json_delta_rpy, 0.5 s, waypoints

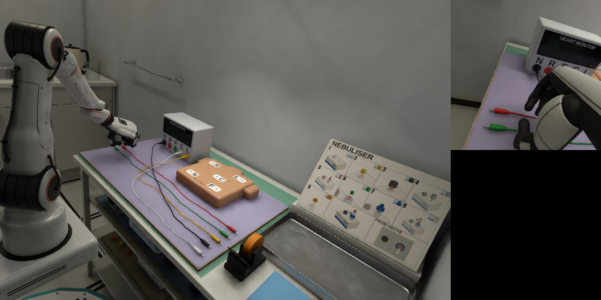R 538 362 857, 16 29 -94, 95 -30 7, 8, tips 24 46 155, 25 88 157, 9 61 105, -14 57 94, -30 55 84. Base. Camera -98 -721 1424, 74 54 -39, 64 -75 16

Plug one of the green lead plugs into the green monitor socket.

{"arm": {"position": {"x": -20.8, "y": 41.8, "z": -11.7}, "rotation": {"roll": -1.5, "pitch": -1.7, "yaw": 14.3}, "thumb": {"thumb_x": 0.1, "thumb_y": -0.1, "thumb_z": 0.0}, "index": {"index_x": 0.0, "index_y": -0.3, "index_z": 0.0}, "middle": {"middle_x": -0.1, "middle_y": 0.2, "middle_z": 0.4}, "ring": {"ring_x": -0.1, "ring_y": -0.3, "ring_z": -0.5}, "little": {"little_x": 0.4, "little_y": -0.1, "little_z": -0.1}}}
